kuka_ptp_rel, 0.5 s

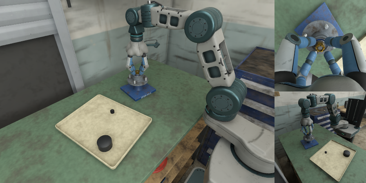R joints 13 -16 24 74 0 82 -85, 649 -14 133, 0 0 -100, 2 100 0, 35, tips 0 -27 157, 27 0 157, 0 27 158, -27 0 158. Torso joints 521. Base. Camera 156 502 525, 56 -58 -60, -73 -68 -2

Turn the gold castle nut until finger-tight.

PTP_REL {A1 6.36, A2 -8.82, A3 1.84, A4 -2.61, A5 0.71, A6 0.81, A7 -57.13}
GRIP(26.3)
SET_thumb({thumb_x 0.0, thumb_y 5.4, thumb_z -0.1})
SET_index({index_x -5.6, index_y 0.0, index_z -0.1})
SET_middle({middle_x 0.0, middle_y -5.4, middle_z 0.2})
SET_ring({ring_x 5.3, ring_y 0.0, ring_z 0.5})
